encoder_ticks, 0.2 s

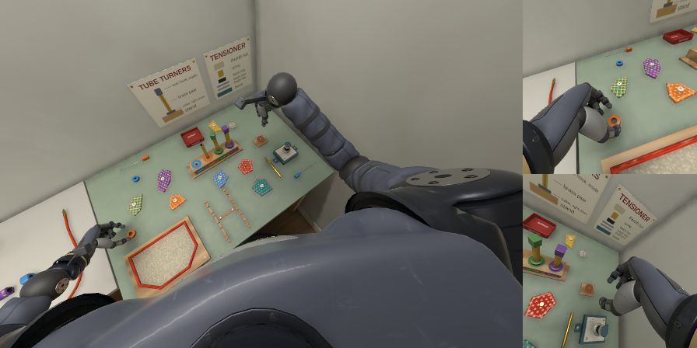R joints 28 25 -27 114 17 -94 33, 540 -175 1013, 0 0 -100, 100 0 0, 20, tips 15 23 124, 15 71 126, 6 43 74, -10 40 66, -22 39 59. L joints -49 62 8 107 47 -14 47, 349 417 846, 13 -40 -91, -95 -32 0, 24, tips 15 -20 124, 15 -73 126, 7 -44 74, -10 -40 66, -21 -39 59. Torso joints 809. Base. Camera 108 -20 1498, 41 -15 -90, -33 -94 0
2362,2329,1742,3349,2242,979,2426,20,15,23,124,15,71,126,6,43,74,-10,40,66,-22,39,59,1491,2756,2142,3267,2584,1891,2584,24,15,-20,124,15,-73,126,7,-44,74,-10,-40,66,-21,-39,59,809,0,0,2048

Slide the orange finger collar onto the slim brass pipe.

2363,2329,1742,3348,2242,979,2426,20,16,22,124,15,71,126,6,44,74,-10,40,66,-21,39,59,1518,2748,2111,3249,2580,1899,2577,24,15,-20,124,15,-73,126,7,-44,74,-10,-40,66,-21,-40,60,809,0,0,2048
